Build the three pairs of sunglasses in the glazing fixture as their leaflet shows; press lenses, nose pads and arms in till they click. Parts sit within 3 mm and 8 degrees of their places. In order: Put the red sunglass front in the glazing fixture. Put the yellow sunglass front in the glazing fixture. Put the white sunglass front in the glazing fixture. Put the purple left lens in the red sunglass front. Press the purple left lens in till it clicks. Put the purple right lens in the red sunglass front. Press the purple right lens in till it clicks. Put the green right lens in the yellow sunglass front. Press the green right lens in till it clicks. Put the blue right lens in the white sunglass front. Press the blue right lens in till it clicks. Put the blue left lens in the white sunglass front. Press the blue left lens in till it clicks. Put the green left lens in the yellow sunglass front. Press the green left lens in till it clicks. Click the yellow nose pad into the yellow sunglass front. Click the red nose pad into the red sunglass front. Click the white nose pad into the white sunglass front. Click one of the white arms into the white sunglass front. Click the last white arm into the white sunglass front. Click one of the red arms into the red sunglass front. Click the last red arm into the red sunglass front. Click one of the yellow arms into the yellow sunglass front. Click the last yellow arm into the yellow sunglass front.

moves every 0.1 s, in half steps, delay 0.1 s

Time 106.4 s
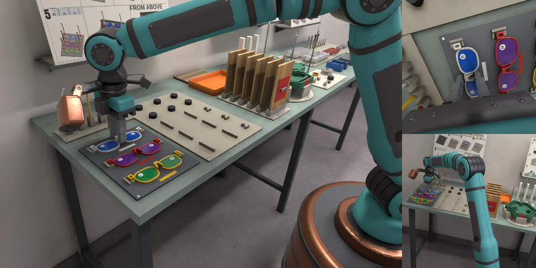C530 R449599408500600500573500432027

hold
hold
hold
R502498502
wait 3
R498476502502508502500
R494454502504520506491
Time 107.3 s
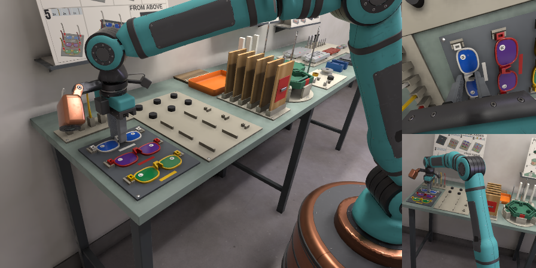C530 R449599408500600500573500432027

R480426505511550519500
R464414506516578529500
R450408507518598539500
R440410507515602547500
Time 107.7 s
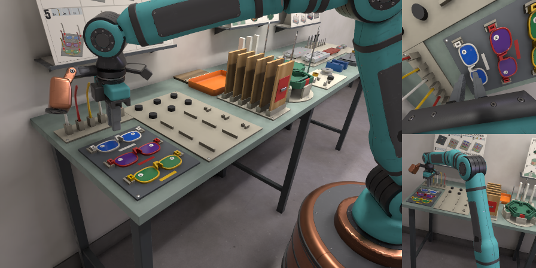C530 R446589409492599507553510415018

R432412506509602553500
R425416508505600558500
R417422507500596562500
R415428507496592564500
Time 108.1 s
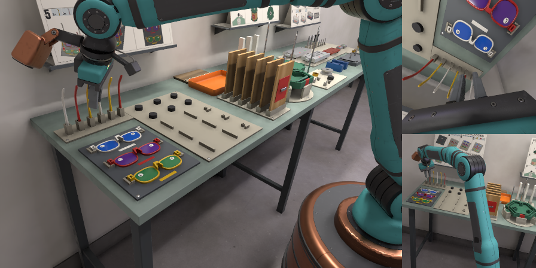C530 R435573410473593524488522403018

R424442506495578560500
R438456504493560552500
R462474502496536532500
R484484503499516516500
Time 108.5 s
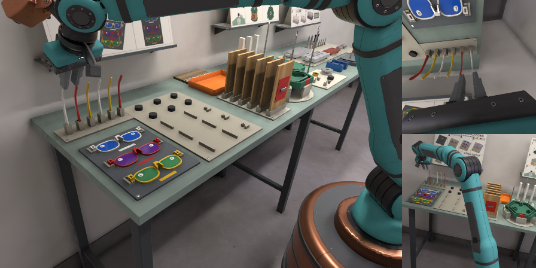C530 R421563411458582539437505422018

hold
hold
R502498500
hold
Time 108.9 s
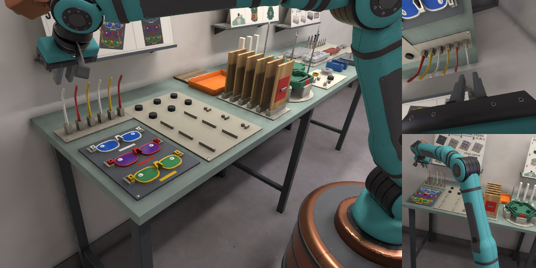C530 R419561412455579542432500427018

hold
R492526508
R483554515
R477574521
R481568521
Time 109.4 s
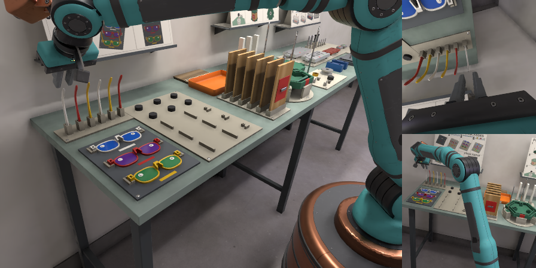C530 R417565412455579542432500427018

R487544515
R493524510
R498510504
hold
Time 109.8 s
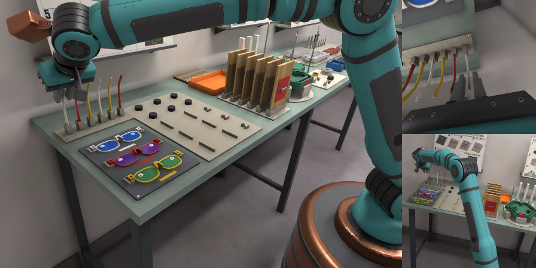C530 R414575415455579542432500427018

hold
R502496500500498500482
hold
hold
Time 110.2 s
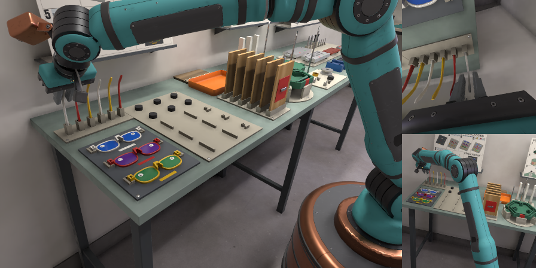C530 R414576416455579542432500427012

hold
R502498502
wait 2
R502476500
R502454500
R502430500
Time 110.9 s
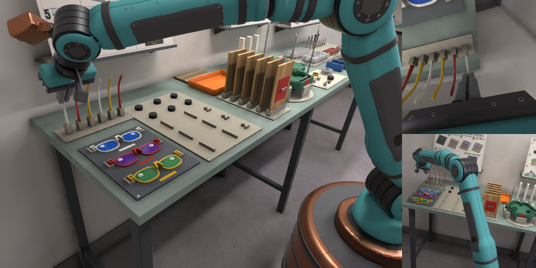C530 R414576416455579541432500426003

R504426498
R513444491
R527468480
R552496459500502500500
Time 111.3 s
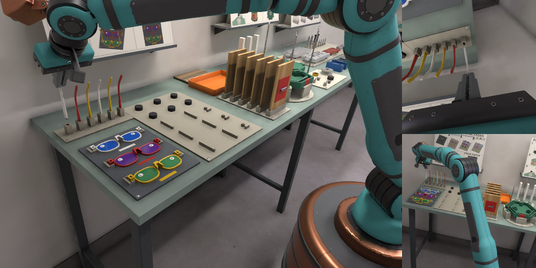C530 R414564415455579541432500426003

R576510440
R588518429498502498500
R588518429
R573516442
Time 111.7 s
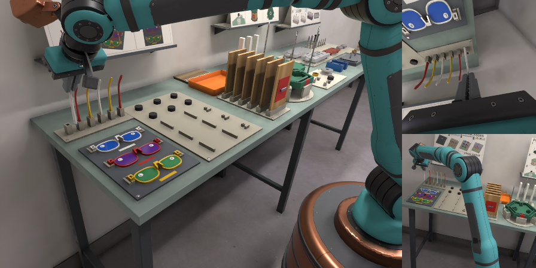C530 R425565406455579542432500427003

R555512455
R531504476
R515502489
hold
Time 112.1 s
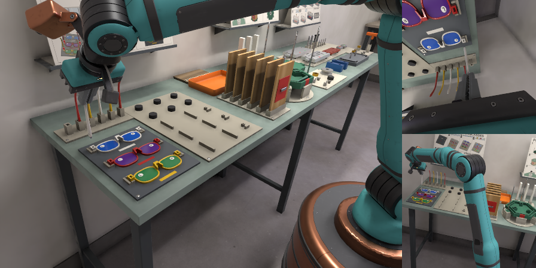C530 R436568397456580542432500427003

hold
hold
R502512500
R504526500
R504532500
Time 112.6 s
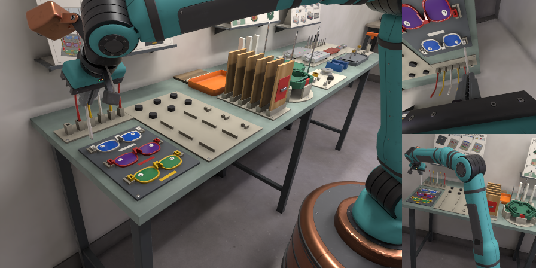C530 R436568396456580541432500427003

R502524500
R502514500
R502512502
R502512502
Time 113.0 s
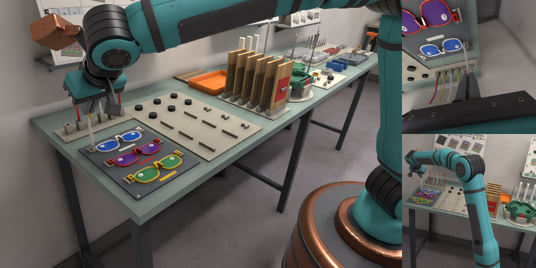C530 R436574396456580541432500427003

R502514502
R500516502
R502514502
hold
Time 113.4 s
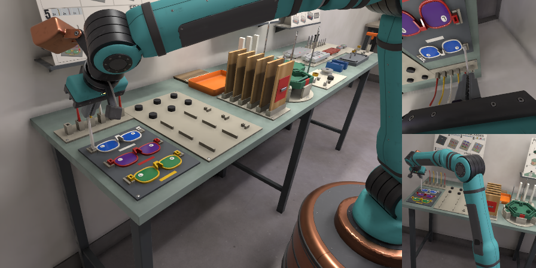C530 R437575396456579542432500427003

R500514502
hold
hold
R500506502
